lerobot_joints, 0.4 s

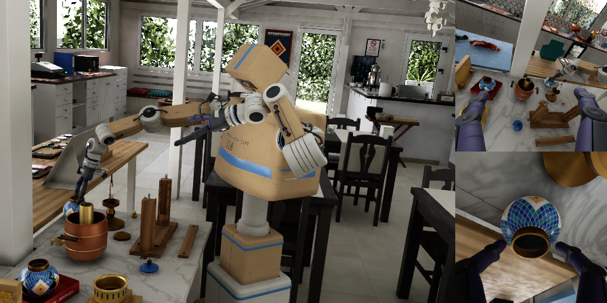R joints 83 36 -127 32 -38 25 21, 551 -530 111, 32 -3 -95, 9 100 0, 75, tips 0 -46 146, 0 45 146. L joints 90 52 -35 142 -75 -2 -112, 377 121 531, 58 -71 -40, -61 -71 35, 126, tips 0 75 146, 0 -74 147. Torso joints 544. Base. Camera 977 1363 792, -51 -83 -22, -86 50 8
{"right_j1.pos": 82.8, "right_j2.pos": 36.5, "right_j3.pos": -126.9, "right_j4.pos": 31.7, "right_j5.pos": -38.5, "right_j6.pos": 25.0, "right_j7.pos": 20.5, "right_grip.pos": 60, "right_thumb_x.pos": 0.0, "right_thumb_y.pos": -46.4, "right_thumb_z.pos": 145.8, "right_index_x.pos": 0.0, "right_index_y.pos": 45.5, "right_index_z.pos": 146.4, "left_j1.pos": 90.1, "left_j2.pos": 51.6, "left_j3.pos": -34.8, "left_j4.pos": 142.3, "left_j5.pos": -74.6, "left_j6.pos": -2.3, "left_j7.pos": -111.8, "left_grip.pos": 100, "left_thumb_x.pos": 0.0, "left_thumb_y.pos": 74.6, "left_thumb_z.pos": 146.0, "left_index_x.pos": 0.0, "left_index_y.pos": -74.1, "left_index_z.pos": 146.5, "t1.pos": 543.6, "forward.pos": 0.0, "left.pos": 0.0, "turn_left.pos": 0.0}

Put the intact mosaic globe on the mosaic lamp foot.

{"right_j1.pos": 82.2, "right_j2.pos": 35.9, "right_j3.pos": -127.1, "right_j4.pos": 30.6, "right_j5.pos": -38.1, "right_j6.pos": 25.5, "right_j7.pos": 20.7, "right_grip.pos": 60, "right_thumb_x.pos": 0.0, "right_thumb_y.pos": -46.3, "right_thumb_z.pos": 145.8, "right_index_x.pos": 0.0, "right_index_y.pos": 45.8, "right_index_z.pos": 146.2, "left_j1.pos": 90.0, "left_j2.pos": 51.6, "left_j3.pos": -34.8, "left_j4.pos": 142.3, "left_j5.pos": -74.6, "left_j6.pos": -2.3, "left_j7.pos": -111.8, "left_grip.pos": 100, "left_thumb_x.pos": 0.0, "left_thumb_y.pos": 74.6, "left_thumb_z.pos": 146.0, "left_index_x.pos": 0.0, "left_index_y.pos": -74.1, "left_index_z.pos": 146.5, "t1.pos": 543.6, "forward.pos": 0.0, "left.pos": 0.0, "turn_left.pos": 0.0}
